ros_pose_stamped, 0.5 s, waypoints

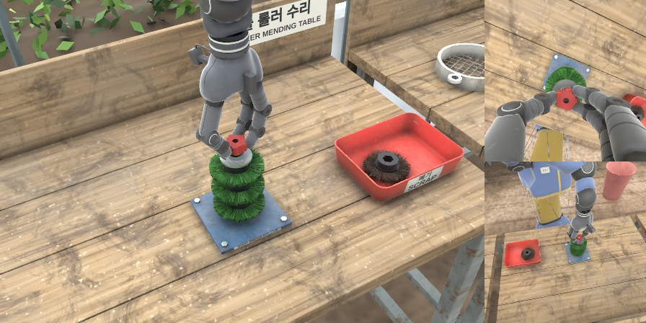R 766 -88 186, 1 0 -100, 5 -100 0, 24, tips 0 -24 176, 15 22 178, -15 22 178. Base. Camera 245 347 746, 56 -49 -67, -68 -73 -4
pose: {position: {x: 0.7665, y: -0.0878, z: 0.1859}, orientation: {x: -1.000, y: -0.026, z: -0.003, w: 0.001}}
gripper: {position: 0.0236}
thumb: {thumb_x: 0.0000, thumb_y: -0.0245, thumb_z: 0.1764}
index: {index_x: 0.0152, index_y: 0.0218, index_z: 0.1776}
middle: {middle_x: -0.0152, middle_y: 0.0215, middle_z: 0.1776}
base: {forward: 0.0000, left: 0.0000, turn_left: 0.000}

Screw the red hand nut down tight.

pose: {position: {x: 0.7672, y: -0.0886, z: 0.1864}, orientation: {x: -0.892, y: 0.452, z: -0.002, w: 0.001}}
gripper: {position: 0.0066}
thumb: {thumb_x: 0.0000, thumb_y: -0.0080, thumb_z: 0.1710}
index: {index_x: 0.0152, index_y: 0.0122, index_z: 0.1746}
middle: {middle_x: -0.0152, middle_y: 0.0091, middle_z: 0.1739}
base: {forward: -0.0001, left: -0.0001, turn_left: 0.000}
